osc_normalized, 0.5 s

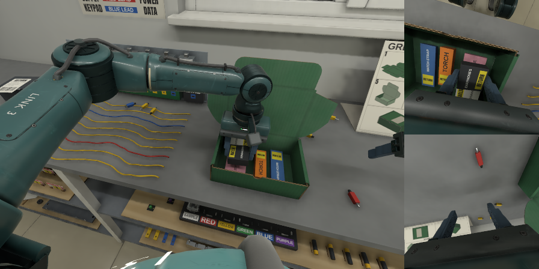R 493 -335 119, 52 1 -86, -3 100 0, 70. L 468 10 61, -1 0 -100, -1 100 0, 55. Base. Head 15 43. Camera 110 21 448, 71 19 -68, 26 -97 0

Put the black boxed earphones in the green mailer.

[0.000, 0.000, 0.000, 0.000, 0.000, 0.000, -0.27, 0.002, -0.002, -0.139, 0.000, 0.000, 0.000, 0.16, 0.000, 0.000, 0.000, 0.000, 0.000]
